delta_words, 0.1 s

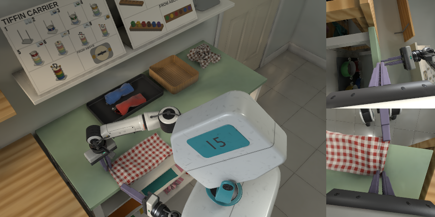R -250 1147 682, 6 100 4, -75 7 -65, 10. L -165 1158 586, -83 0 56, 0 -100 0, 3. Base. Camera 1942, 0 74 67, 100 0 0

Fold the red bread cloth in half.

R down 1 away 1 tipaway 0 open 3 L right 0 tipaway 0 open 1 B500500500
